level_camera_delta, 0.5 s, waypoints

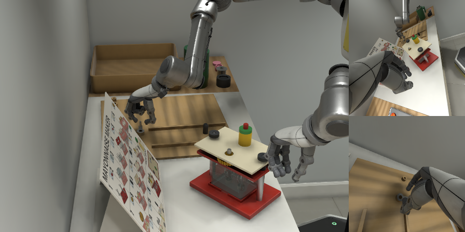R -111 870 1512, -1 100 1, -94 -2 34, 12, tips 16 31 122, 18 71 124, 7 47 80, -11 43 72. L 261 677 953, 0 100 0, 60 0 -80, 14, tips 16 -35 134, 25 -66 135, 6 -66 135, -11 -66 131. Base. Camera 925, 0 49 87, 100 0 0

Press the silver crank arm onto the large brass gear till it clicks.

R498508500500511502511t499493500i499507500m500500500r500500500 L500500500500501500501t500500500i500499500m500501500r500500500 B500500500
